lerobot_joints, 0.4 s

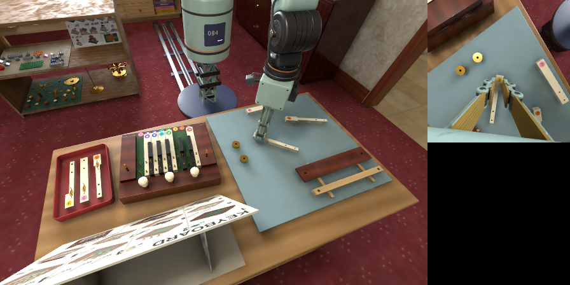R joints 6 54 94 0 32 -53, 864 -85 802, 0 0 -100, -73 68 0, 21. Torso joints 146. Camera 1247 -414 1332, -58 23 -78, 33 94 2
{"j1.pos": 5.9, "j2.pos": 54.2, "j3.pos": 94.2, "j4.pos": 0.1, "j5.pos": 31.6, "j6.pos": -53.3, "grip.pos": 12, "t1.pos": 145.7}

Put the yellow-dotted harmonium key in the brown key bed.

{"j1.pos": 6.0, "j2.pos": 51.2, "j3.pos": 94.3, "j4.pos": 0.1, "j5.pos": 34.3, "j6.pos": -52.9, "grip.pos": 7, "t1.pos": 145.8}
